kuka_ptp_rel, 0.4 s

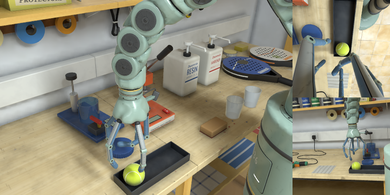R joints 16 14 -19 22 38 17 -98, 498 9 111, 0 0 -100, 12 99 0, 110, tips 0 -65 192, -33 11 144, 35 48 193, -34 47 193, -62 -20 192. Torso joints 242. Camera 422 599 638, 5 -87 -49, -100 -7 1

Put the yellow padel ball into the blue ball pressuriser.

PTP_REL {A1 -0.53, A2 0.32, A3 0.16, A4 0.25, A5 0.17, A6 -0.57, A7 -0.25}
GRIP(117.0)
SET_ring({ring_x -0.6, ring_y 1.6, ring_z -0.4})
